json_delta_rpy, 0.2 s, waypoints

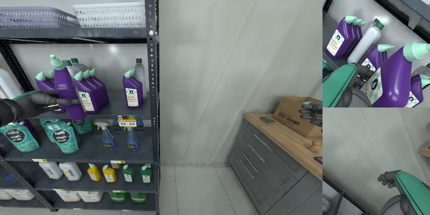R 333 -394 147, 56 79 -24, 82 -57 0, 96, tips 15 -17 120, 22 111 122, 4 111 123, -13 112 119, -28 109 99. L 452 328 151, 69 -68 -26, -70 -71 1, 77, tips 15 -1 124, 20 -92 125, 4 -94 125, -13 -93 122, -27 -89 109. Base. Camera 94 0 299, 89 1 -46, 1 -100 0

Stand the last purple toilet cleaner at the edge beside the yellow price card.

{"right": {"position": {"x": -0.6, "y": 1.3, "z": 0.6}, "thumb": {"thumb_x": 0.2, "thumb_y": -0.8, "thumb_z": 0.5}, "index": {"index_x": -0.1, "index_y": 0.8, "index_z": -0.6}, "middle": {"middle_x": 0.1, "middle_y": 0.6, "middle_z": 0.3}, "ring": {"ring_x": 0.1, "ring_y": 0.1, "ring_z": -0.1}, "little": {"little_x": 0.0, "little_y": 0.2, "little_z": -0.2}}, "left": {"position": {"x": -0.8, "y": 1.4, "z": 0.8}, "grip": 0.65, "thumb": {"thumb_x": 2.4, "thumb_y": -29.2, "thumb_z": -1.9}, "index": {"index_x": 0.1, "index_y": 18.8, "index_z": -0.1}, "middle": {"middle_x": 0.2, "middle_y": 7.8, "middle_z": -0.7}, "ring": {"ring_x": 0.7, "ring_y": 5.9, "ring_z": 0.5}, "little": {"little_x": -0.2, "little_y": -0.9, "little_z": -0.3}}, "base": {"forward": -3.3, "left": -36.6, "turn_left": 0.0}}
